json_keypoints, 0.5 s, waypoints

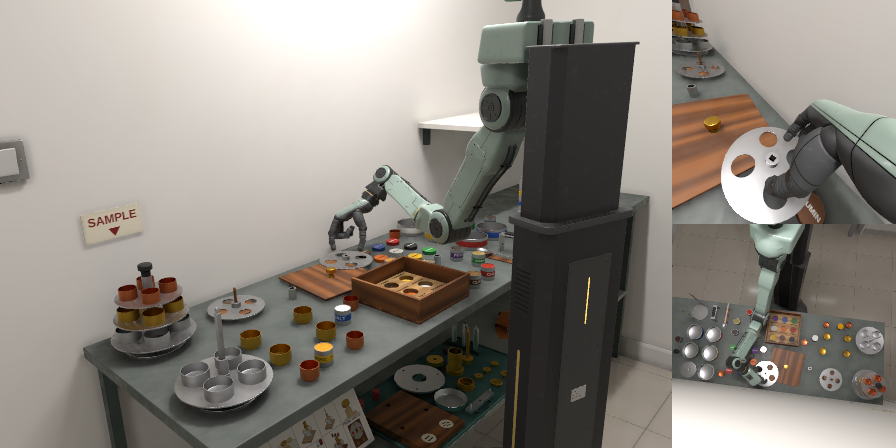R 618 174 59, -30 23 -92, 61 79 0, 46, tips 19 11 149, 19 101 150, 8 52 89, -14 48 79. Camera -950 967 657, 86 -42 -28, -44 -89 -4
{"arm": {"points": [654.4, 146.6, 170.0, 598.0, 147.9, 59.0, 638.3, 200.5, 58.9], "thumb": [19.2, 11.2, 148.8], "index": [19.5, 101.1, 150.0], "middle": [8.2, 52.2, 89.0], "ring": [-13.6, 48.1, 79.4]}}

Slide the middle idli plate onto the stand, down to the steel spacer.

{"arm": {"points": [653.1, 147.6, 162.7, 597.2, 149.0, 51.5, 637.7, 201.4, 51.5], "thumb": [19.2, 12.8, 148.8], "index": [19.5, 99.5, 150.0], "middle": [8.2, 52.3, 88.2], "ring": [-13.6, 48.1, 78.6]}}
